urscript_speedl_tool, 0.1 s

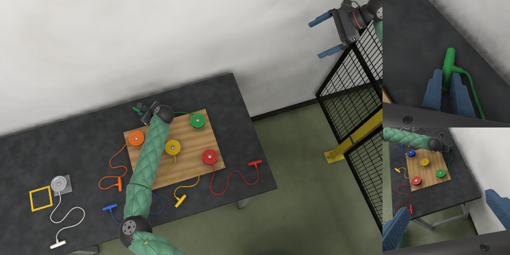R 390 1018 698, -75 66 -8, -16 -6 99, 110. L -286 1524 656, -58 72 38, 54 0 84, 13. Camera 1541, -3 93 35, 100 3 0

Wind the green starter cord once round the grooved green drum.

speedl(in_tool([0.000, 0.000, 0.000, 0.00, 0.00, 0.00]), a=5) # right
rq_move(0) # right
speedl(in_tool([-0.003, 0.002, 0.004, 0.00, 0.00, 0.00]), a=5) # left
rq_move(255) # left
